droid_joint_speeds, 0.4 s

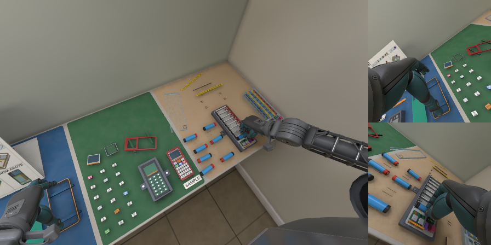R joints -57 49 13 130 16 -39 37, 294 -374 859, 1 0 -100, 100 0 1, 0, tips 15 37 124, 17 53 124, 6 44 71, -10 41 63. L joints -31 46 9 142 26 -71 32, 367 311 979, 0 1 -100, -100 0 0, 96, tips 15 12 123, 21 -106 124, 4 -106 125, -13 -107 122. Torso joints 453. Base. Camera 184 50 1499, 39 -30 -87, -51 -86 7

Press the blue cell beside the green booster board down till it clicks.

[-0.01, 0.04, 0.10, 0.14, 0.08, -0.15, 0.02, 1.00, -0.004, -0.023, 0.004, -0.001, 0.013, 0.002, 0.000, 0.000, 0.000, 0.000, -0.003, 0.003, 0.01, 0.00, -0.02, 0.00, -0.01, 0.00, 0.01, 0.00, 0.000, 0.000, 0.000, 0.000, 0.000, 0.000, 0.000, 0.000, 0.000, 0.000, 0.000, 0.000, 0.000, 0.000, 0.000, 0.000]
